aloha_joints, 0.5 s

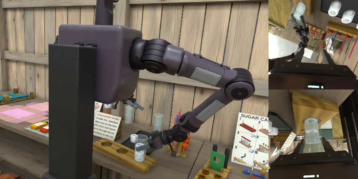R joints 62 65 -121 109 -16 30 21, 253 -107 100, -20 85 -49, -97 -23 0, 59. L joints 71 50 -103 100 -17 40 66, 419 1 238, -18 -93 -32, 95 -8 -30, 62. Torso joints 871. Base. Camera -614 -506 570, 87 46 -19, 48 -88 7
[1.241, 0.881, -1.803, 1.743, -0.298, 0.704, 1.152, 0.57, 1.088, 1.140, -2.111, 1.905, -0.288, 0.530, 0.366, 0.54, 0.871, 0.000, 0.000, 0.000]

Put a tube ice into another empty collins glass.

[1.241, 0.881, -1.803, 1.743, -0.298, 0.704, 1.152, 0.57, 1.087, 1.140, -2.111, 1.905, -0.287, 0.532, 0.366, 0.71, 0.871, 0.000, 0.000, 0.000]
